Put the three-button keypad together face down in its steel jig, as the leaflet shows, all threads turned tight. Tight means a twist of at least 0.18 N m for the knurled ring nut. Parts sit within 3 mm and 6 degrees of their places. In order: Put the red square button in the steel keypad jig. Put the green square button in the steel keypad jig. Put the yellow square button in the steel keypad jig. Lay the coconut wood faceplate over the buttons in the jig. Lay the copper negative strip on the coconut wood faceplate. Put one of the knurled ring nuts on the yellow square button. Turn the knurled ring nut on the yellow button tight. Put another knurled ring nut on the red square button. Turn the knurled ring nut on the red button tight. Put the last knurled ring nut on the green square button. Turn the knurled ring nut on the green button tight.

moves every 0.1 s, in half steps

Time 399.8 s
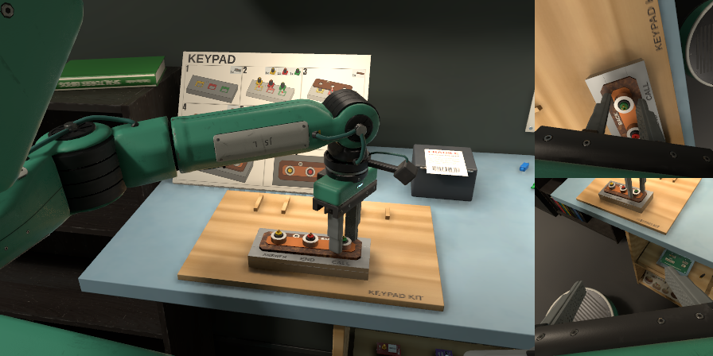C528 R556584336462568562587504549110e604612244 L530615420501600500443501418035e439565396

L497498498500390500500
L497498498500390500500
L497498498500390500500
L498498499500390500500
L498498499500390500500
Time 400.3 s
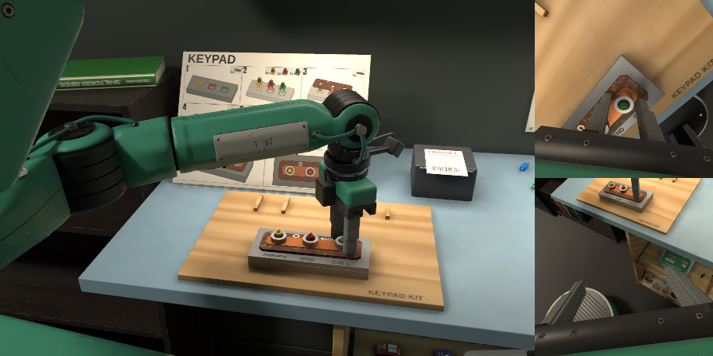C528 R556584336462568562587504549110e604612244 L530615420501600500542500409035e439565396

L497498498500388500500
L497498498500390500500
L498496499500390500500
L498496499500390500500
L497498498502390501500
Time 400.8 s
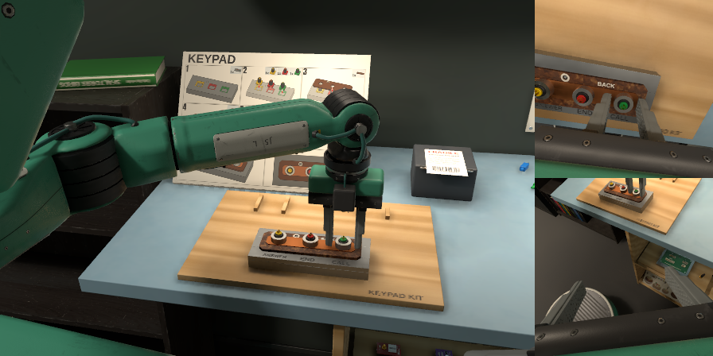C528 R556584336462568562587504549110e604612244 L530615420501600500599499490035e439565396

L497498498502388501500
L498498499500388500500
L498498499500390500500
L497498498500390500500
L497496498500390500500
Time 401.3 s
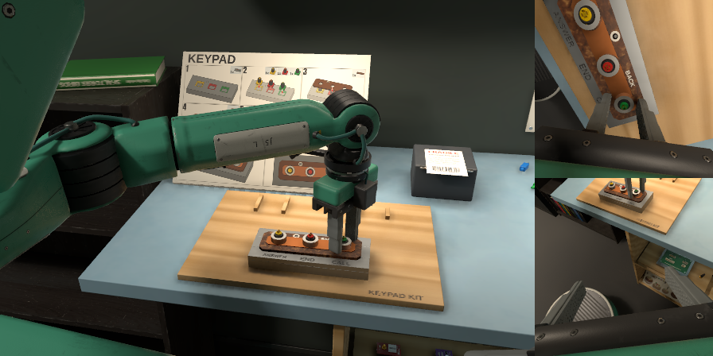C528 R556584336462568562587504549110e604612244 L530615420500600500560499580035e439565396

L498496499500388500500
L498498499500396500500
L497498498500436500500
L497498498500476500500
hold
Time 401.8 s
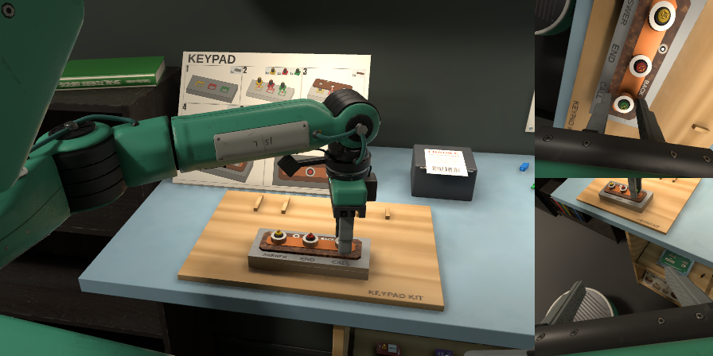C528 R556584336462568562587504549110e604612244 L530615420500600500503500600035e439565396

L498498499500500500465
hold
hold
hold
L497498498501508498500
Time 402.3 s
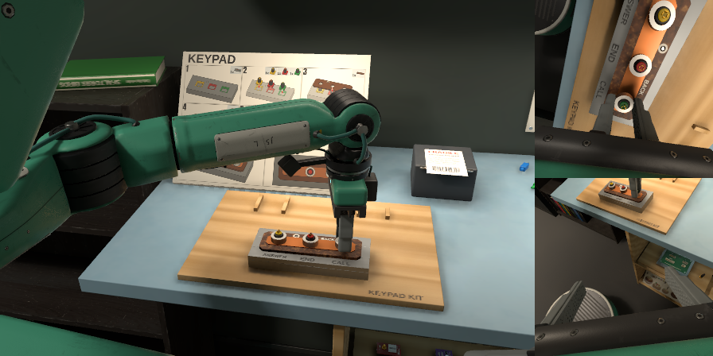C528 R556584336462568562587504549110e604612244 L530615420500600500503500600024e439564395

L497498498501546498500
L497498498500588500500
L497498498500608500500
L497498498500610500500
L497498498500610500500
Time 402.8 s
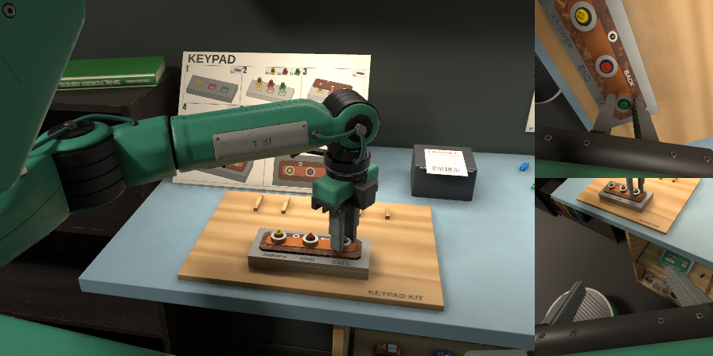C528 R556584336462568562587504549110e604612244 L530615420501600500577499563024e439564396

L498498499500612500500
L498498499500610500500
L498498499500610500500
L498498499501612498500
L498498499501612498500
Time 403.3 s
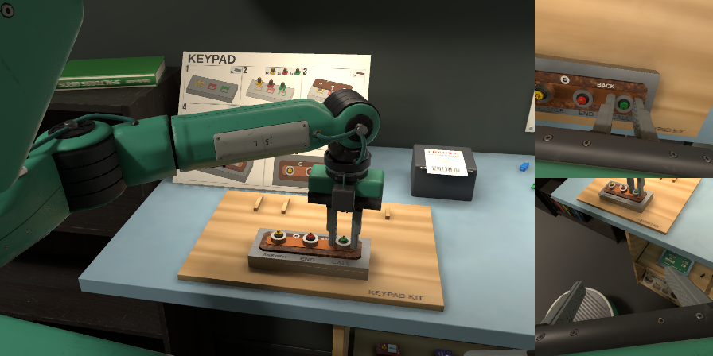C528 R556584336462568562587504549110e604612244 L530615420501600500594500465024e439564396

L498498499500610500500
L498498499500610500500
L498498499500610500500
L498498499499612497500
L498498499499612497500
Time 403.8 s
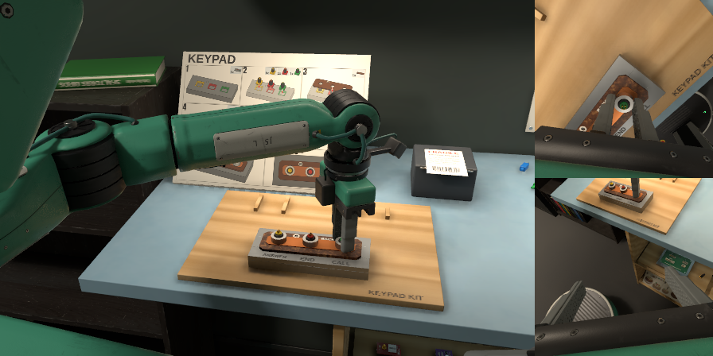C528 R556584336462568562587504549110e604612244 L529615420501600500517500401024e439564396

L498498499500610500500
L498498499500610500500
L498498499500610500500
L497498498501612498500
L497498498501612498500
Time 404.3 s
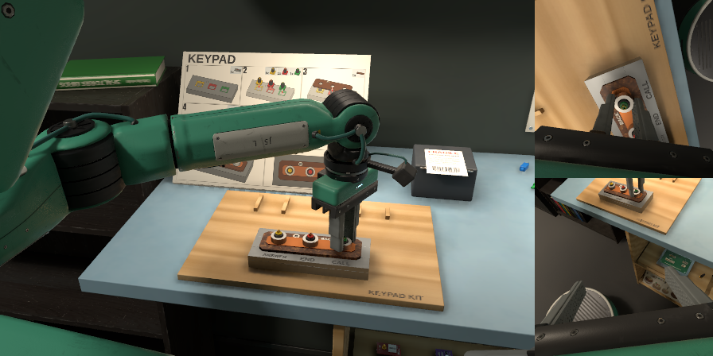C528 R556584336462568562587505549110e604612244 L530615420501600501424501435024e439564396

L498498499500610500500
L498498499499610502500
L497498498500612500500
L497498498500610500500
L497498498500612500500
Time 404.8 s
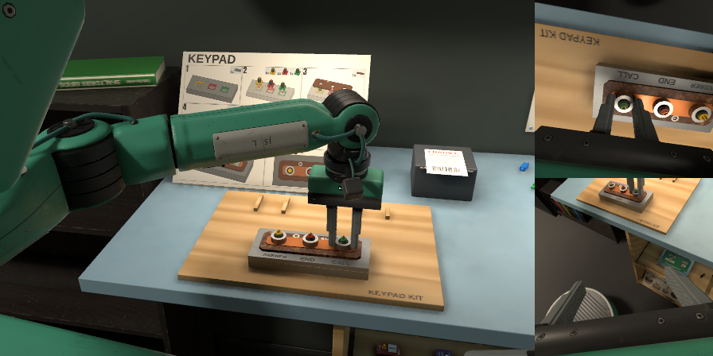C528 R556584336462568562587504549110e604612244 L530615420501600500406501533024e439564396

L497498498500610500500
L497498498500610500500
L497498498500602500500
L497498498500564500500
L497498498500524500500
